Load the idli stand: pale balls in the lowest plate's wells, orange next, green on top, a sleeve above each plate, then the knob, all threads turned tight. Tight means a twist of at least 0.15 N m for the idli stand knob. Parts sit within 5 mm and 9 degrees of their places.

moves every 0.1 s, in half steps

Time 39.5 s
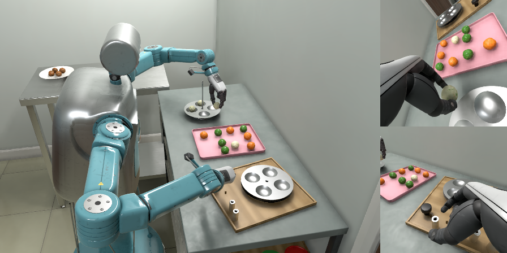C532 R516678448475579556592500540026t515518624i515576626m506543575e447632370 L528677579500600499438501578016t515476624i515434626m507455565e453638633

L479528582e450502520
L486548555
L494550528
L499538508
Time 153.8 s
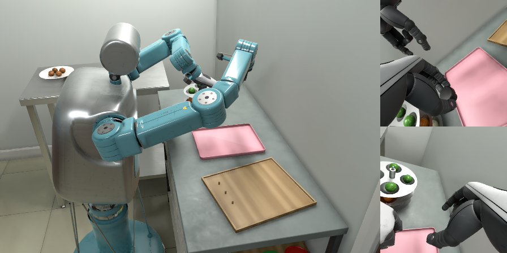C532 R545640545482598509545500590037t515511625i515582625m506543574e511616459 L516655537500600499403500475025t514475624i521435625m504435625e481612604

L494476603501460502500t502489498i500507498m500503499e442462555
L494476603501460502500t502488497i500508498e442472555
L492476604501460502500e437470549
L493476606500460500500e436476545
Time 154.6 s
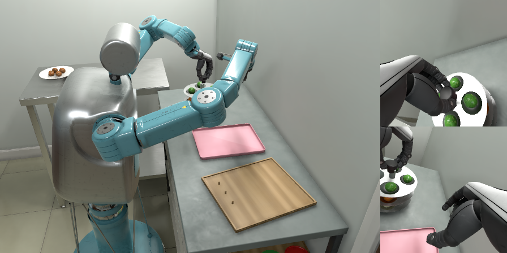C532 R545640545482598509545500590037t515511625i515582625m506543574e511615459 L513644581500600499432499427024t515474624i522435625m504435625e455602624

L495496566500476500500
L498512535503488500500t501490498
L500514513503496500500
hold
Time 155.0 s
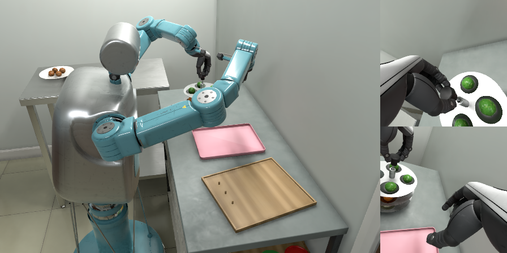C532 R545640545482598509545500590037t515511625i515582625m506543574e511615459 L513645591500600500441500419024t515474624i522435625m504435625e451604627

hold
hold
hold
L500504500
L499508498
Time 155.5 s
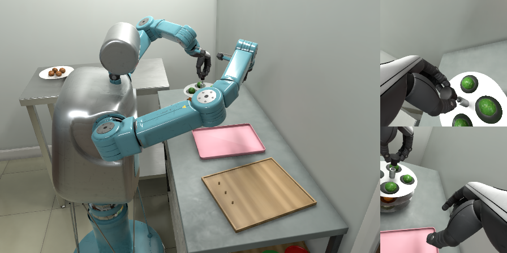C532 R545640545482598509545500590037t515511625i515582625m506543574e511615459 L513645591500600500441500419024t515474624i522435625m504435625e451604627

L499510498
L500510500
L500512500
L500514500
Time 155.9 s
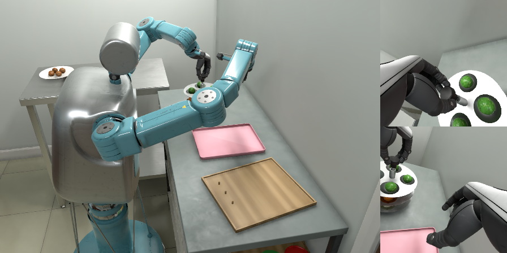C532 R545640545482598509545500590037t515511625i515582625m506543574e511615459 L512647591500600500441500419024t515474624i522435625m504435625e451605627

L500512500
L500508500500506500500
L500504500500544500500
L500504500498584501500
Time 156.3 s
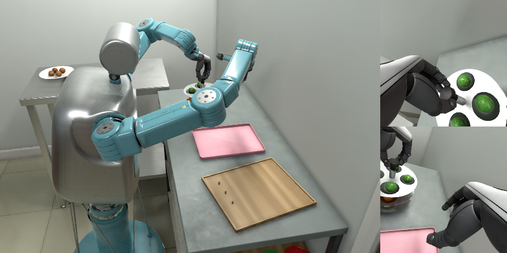C532 R545640545482598509545500590037t515511625i515582625m506543574e511615459 L513649590500600500432500427024t515474624i522435625m504435625e449607629

L498502501498604501500e423550545
L497502500500610500500
L499504498500612500500t500490498i499507498m500502500
L498504501499610498500
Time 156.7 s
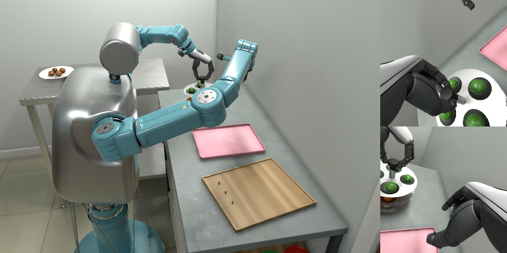C532 R545640545482598509545500590037t515511625i515582625m506543574e511615459 L512649590499600500401499484024t515474624i522435625m504435625e435618637

L498502501499610498500
L498502501500610500500t500491498
L498504501498610501500e522500495
L498502501498610501500
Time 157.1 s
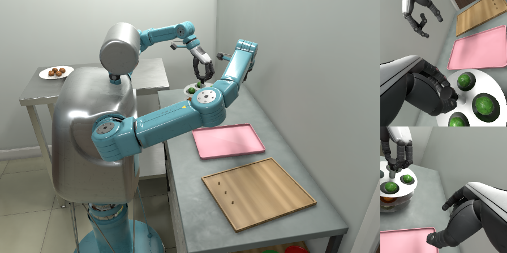C532 R545640545482598509545500590037t515511625i515582625m506543574e511615459 L512649590500600500425499566024t515474624i521435625m504435625e434622638

L500502503500610500500t499492498i499507498
L500502503500612500500m501502499
L500502503500612500500e584488467
L500502503498610501500
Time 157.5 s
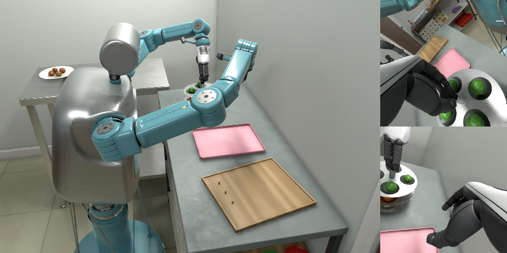C532 R545639545482598509545500590037t515511625i515582625m506543574e511615459 L512649591500600500495500600025t515474624i521434625m504434625e449620633

L500502503500610500500t500491498i500509498m500503499e586486453
L501502502500602500500t500490498m500504499
L501498502501566502500t500489498
L501496502501526502500
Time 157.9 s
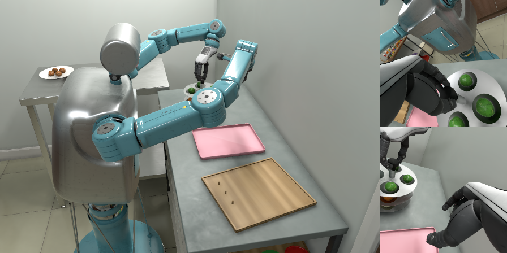C532 R545640545482598509545500590037t515511625i515582625m506543574e511615459 L512649591500600499558501581024t515474624i521434626m504435625e464618625

Lt500490498
Lt500492498i499508498m500503499
Lt500494498i499506498m500502499
Lt500496499
Li500505499
L500498500t500498500i500503500m500501500
L500500500500496500500t500499500i500501500m500501500
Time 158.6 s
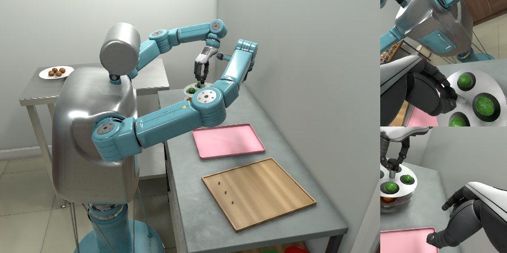C532 R545640545482598509545500590037t515511625i515582625m506543574e511615459 L512649591500600500560500580025t514474624i521434626m504434625e464618624

L500502500500494500500t500501500i500499500m500499500
L500502500500494500500t500501500i500498500m500498500
L500502500500472500500t500502500i500498500m500497500
L500502500500434500500t500503500i500497500m500497500e448500535
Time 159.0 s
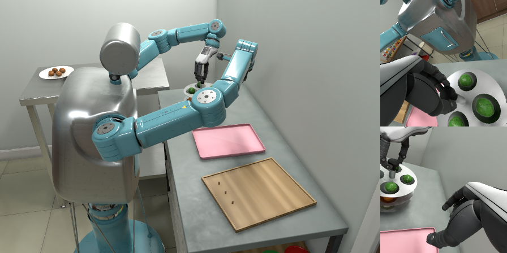C532 R545640545482598509545500590037t515511625i515582625m506543574e511615459 L512649591500600500551500586029t514476624i521432626m504432626e462618626

L500500500500404500500t500504500i500497500m500497500
L499500498500394500500t500502500i500496500m500497500
L499500498500392500500t501500500i500498500
L500500497500392500500i500499499e414508531
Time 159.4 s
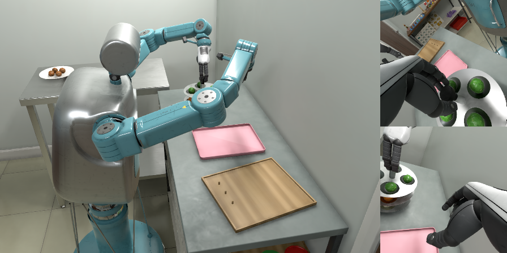C532 R545640545482598509544500590037t515511625i515582625m506543574e511615459 L512649591500600501482499598036t514479624i522428626m504428626e446620634

L502500499499392498500
L502500499499392498500
L500500500497392500500
L502500499497392500500
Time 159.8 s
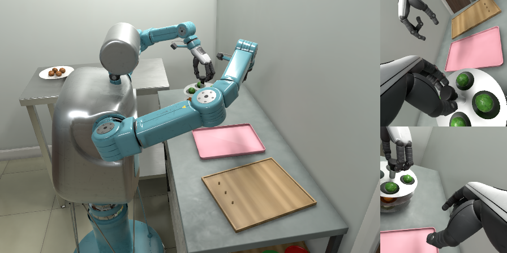C532 R545640545482598509544500590037t515511625i515582625m506543574e511615459 L512649591500600500418500557035t515478624i522428625m504428626e433622638

L502500499500392500500i500501500
L502500499500392500500e518468490
L503498500500392500500
L503498500500392500500
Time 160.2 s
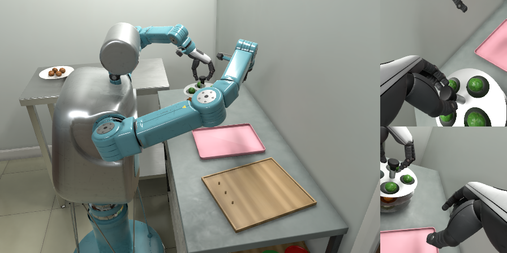C532 R545640545482598509545500590037t515511625i515582625m506543574e511615459 L512649590499600500401499484035t515478624i521428625m504428626e436616636

L503500500499392498500e569444462
L504502502499392498500
L501500502500414500500
L502500499501456502500
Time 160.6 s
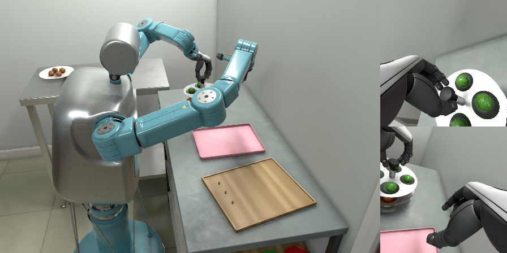C532 R545640545482598509545500590037t515511625i515582625m506543574e511615459 L513649591500600500437500423035t515478624i521429625m504428626e450606628

L500500500
L498500501500498500500
L500500500
hold
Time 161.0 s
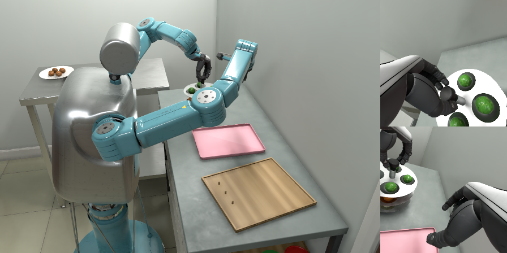C532 R545640545482598509545500590037t515511625i515582625m506543574e511615459 L513649591500600500442500419035t515478624i521429625m504428626e452605627

L500500500500502500500t500497500i500502500m500503500
L500500500500504500500t500495500i500504500m500506500
L500500500500504500500t500495500i500504500
L500500500500504500500t500501500i500504500m500504500
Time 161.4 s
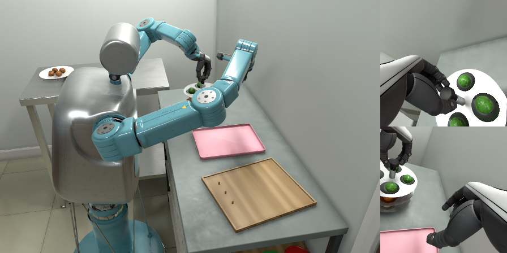C532 R545640545482598509545500590037t515511625i515582625m506543574e511615459 L513649590500600500440500420028t515476625i521432625m504433626e451605627

L501502502500506500500t501494498m500501499
L501502502500506500500t501486496i499506498m500503498
L500500500500512500500t502479495i499509497m501505498e488498504
L500500500500546500500t502479494i499509497
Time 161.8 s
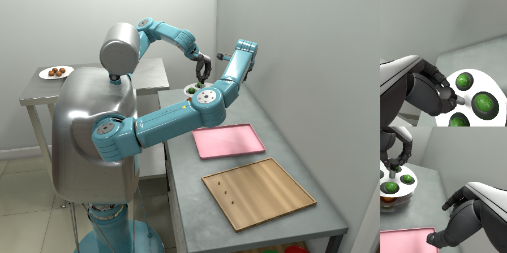C532 R545640545482598509545500590037t515511625i515582625m506543574e511615459 L513649590500600500433500426024t515473624i521435625m504434625e450606628

L500500500498584501500t502479494i500510497m500505498
L500500500499604498500t501481494
L500500500499608498500t501482495i500509497m500505498
L498500501500608500500t500483495e441544525
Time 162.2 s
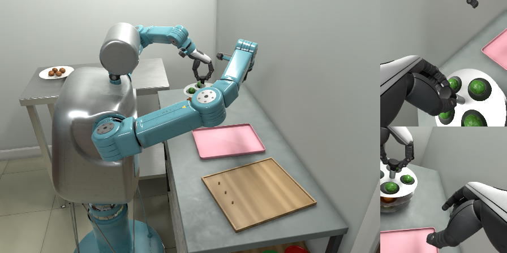C532 R545640545482598509545500590037t515511625i515582625m506543574e511615459 L512650590499600500401499489024t516473624i521434624m504434624e437616636

L498500501500608500500
L500500503499608498500t500484496i499508498m501504499
L500500503499608498500
L500500503499608498500
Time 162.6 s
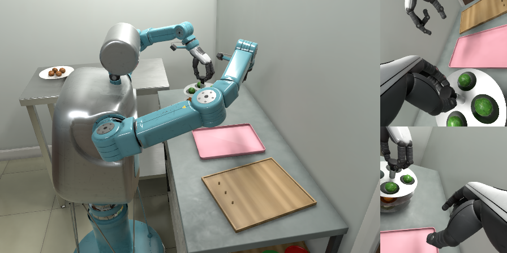C532 R545640545482598509545500590037t515511625i515582625m506543574e511615459 L512649590500600501421499561024t516473624i521434625m504434625e433621638

L501500502497608500500
L501500502497608500500t499487496m500505498e560486482
L501500502500608500500
L501500502500608500500t499488497i500508498
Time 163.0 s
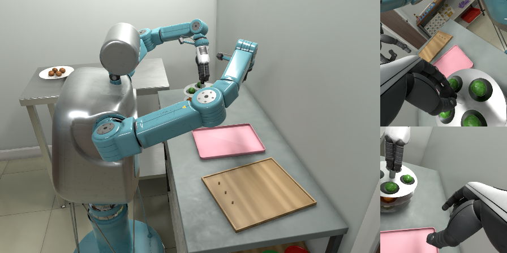C532 R545640545482598509545500590037t515511625i515582625m506543574e511615459 L512649591500600500486500599024t516472624i521433625m504434625e444620635

L501500502500610500500
L501500502500610500500e587486452
L501500502500602500500
L500500500500564500500
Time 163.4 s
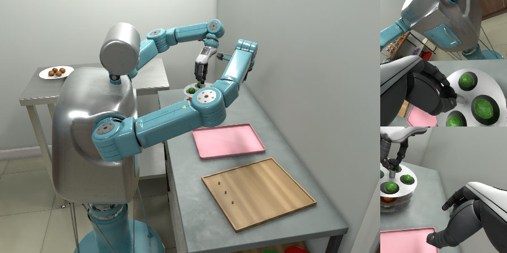C532 R545640545482598509545500590037t515511625i515582625m506543574e511615459 L512650591500600499550500587024t516473624i522433625m504433625e461618626

L500500500500526500500
hold
hold
L500500500501500502500
hold
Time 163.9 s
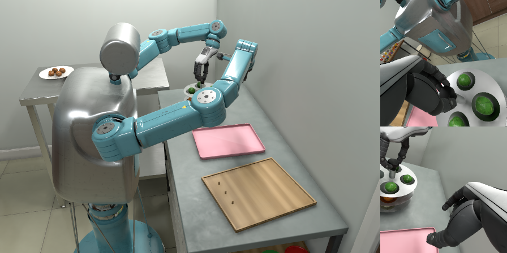C532 R545640545482598509545500590037t515511625i515582625m506543574e511615459 L512650591500600500560500580024t516473624i522434625m504434625e464618624

hold
L500500500500498500500t499494498i500504499m500502499
L500500500500496500500t501500500i500500501m500501500
L500500500500494500500t500501500i500499500m500499500
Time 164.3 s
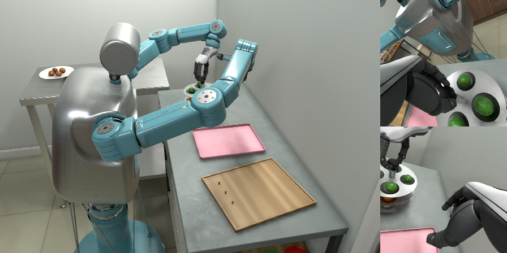C532 R545640545482598509545500590037t515511625i515582625m506543574e511615459 L512650591500600500558500581026t515474624i522433625m504433625e464618624

L500500500500488500500t500501500i500498500m500498500
L500500500500454500500t500502500i500498500m500498500
L500500500500416500500t500502500i500497500m500497500e434504543
L499500498500396500500t500502500
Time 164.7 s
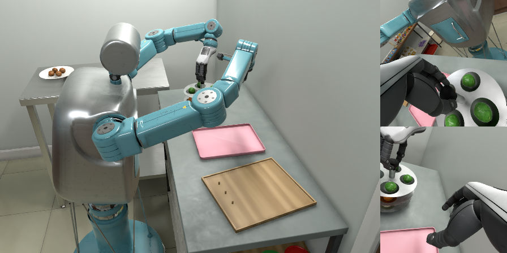C532 R545640545481598509545500590037t515511625i515582625m506543574e511615459 L512650591500600500530500595030t515476624i522430625m504431625e457618629

L499500498500392500500t500502500
L500500497499392498500m500499500e413510535
L502500499499392498500
L502498499499392498500i499499500
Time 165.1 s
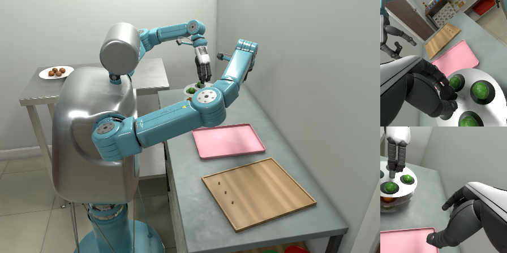C532 R545640545482598509545500590037t515511625i515582625m506543574e511615459 L512650591500600501454499589034t515477624i522429625m504429625e440620636

L502500499500392500500
L502500499500394500500
L502500499499394498500e486488499
L502498499499392498500
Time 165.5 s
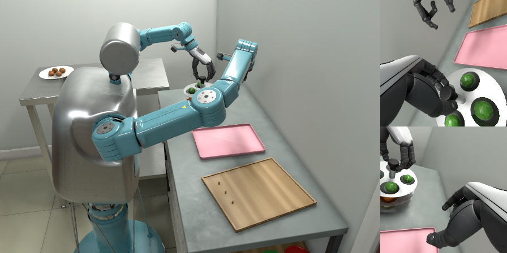C532 R545640545482598509545500590037t515511625i515582625m506543574e511615459 L512650590499600501405499532034t515478624i521428625m504429625e432621638

L503498500499390498500
L503500500499390498500
L503500500500392500500e563440467
L503500500500392500500
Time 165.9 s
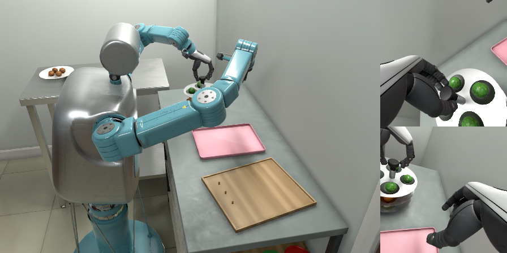C532 R545640545482598509545500590037t515511625i515582625m506543574e511615459 L512650591500600500410500456034t515478624i521428625m504429625e441612634

L503498500500398500500
L501500502500434500500
hold
hold
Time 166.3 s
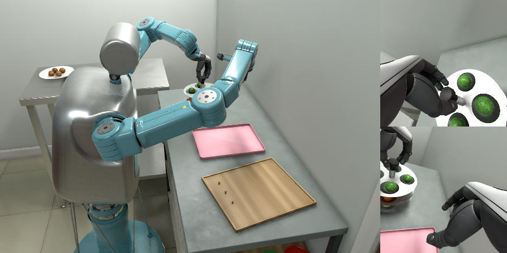C532 R545640545482598509545500590037t515511625i515582625m506543574e511615459 L513649591500600500441500419034t515478624i521428625m504429625e451605627

L499500498500500500500
hold
hold
L500500500500502500500t500496500i500504500m500505500
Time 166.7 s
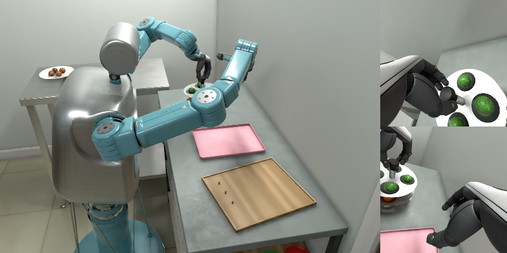C532 R545640545482598509545500590037t515511625i515582625m506543574e511615459 L513649591500600500441500419034t515478624i521428625m504429625e451605627

L500500500500504500500
L502502499500506500500t500496500i500504500m500505500
L500502500500506500500t500498500i500501500m501500500
L500500500500506500500t501489497i500506498m500502499
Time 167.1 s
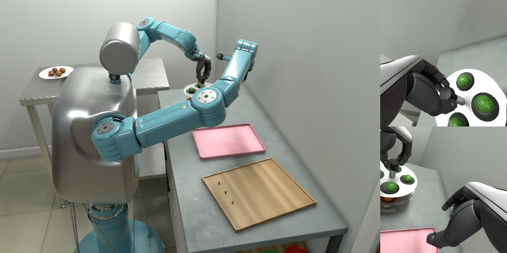C532 R545640545482598509545500590037t515511625i515582625m506543574e511615459 L513650590500600500438500421028t515475624i521432625m504433625e451605627

L500500500500512500500t502479494i500512497m500505498e487498506
L500502500498546501500t502476493i500513496m500507498
L500500500498584501500i499514496m500508498
L498502501499604498500i499513496
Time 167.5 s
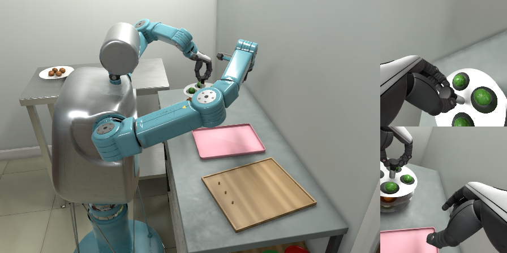C532 R545640545482598509545500590037t515511625i515582625m506543574e511615459 L512650590499600500417499445023t516472624i521434625m504434625e444609632

L500502500499608498500t501480494i499512497m501507498
L498502501500608500500t500482495i500510497m501505498e445548524
L498502501500608500500t499485496i500509498
L498502501499606498500t499487496i500507498m500504498
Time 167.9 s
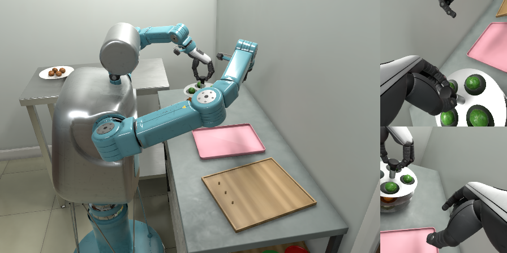C532 R545640545482598509545500590037t515511625i515582625m506543574e511615459 L512650590499600500400499509023t516473624i521434625m504434625e433620638

L498502501497606500500t499488497m500504499
L500502503498608501500t499489497i499506498e526496494
L501502502500608500500i499507498
L501500502500608500500
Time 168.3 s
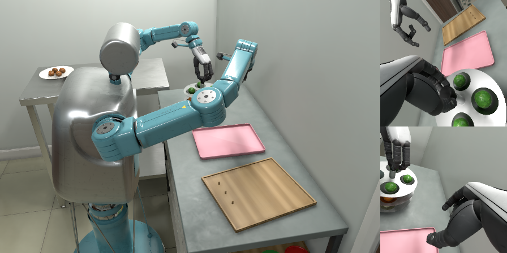C532 R545639545482598509545500590037t515511625i515582625m506543574e511615459 L512649590500600500435500576024t516473624i521434625m504434625e437620637

L501500502500608500500
L501502502500608500500
L501500502500608500500e589486461
L501500502501608502500
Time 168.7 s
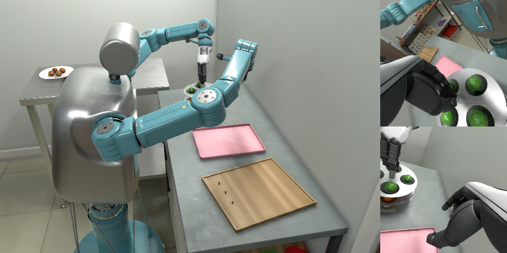C532 R545640545482598509545500590037t515511625i515582625m506543574e511615459 L512650591501600500506500600024t516473624i521434625m504434625e453619631

L501500502501602502500t498488497i500508498e580488450
L500500500501566502500m501505498
L502500499501526502500
hold
